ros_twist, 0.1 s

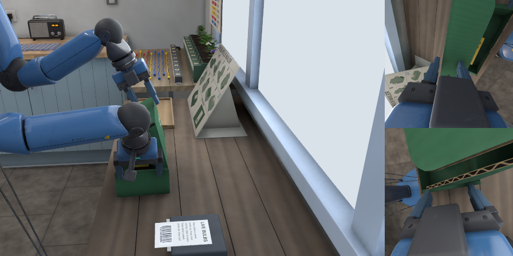R 507 -47 944, 0 48 -88, 100 0 0, 89. L 535 112 1077, 40 0 -92, -92 0 -40, 45. Base. Camera 547 -899 1447, 11 91 -41, 99 -12 -1

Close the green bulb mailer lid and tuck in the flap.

right_twist: {linear: {x: 0.000, y: 0.000, z: 0.000}, angular: {x: 0.00, y: 0.00, z: 0.00}}
right_gripper: {position: 0.089}
left_twist: {linear: {x: -0.095, y: -0.002, z: -0.087}, angular: {x: 0.02, y: -0.53, z: 0.00}}
left_gripper: {position: 0.045}
cmd_vel: {linear: {x: 0.000, y: 0.000}, angular: {z: 0.00}}
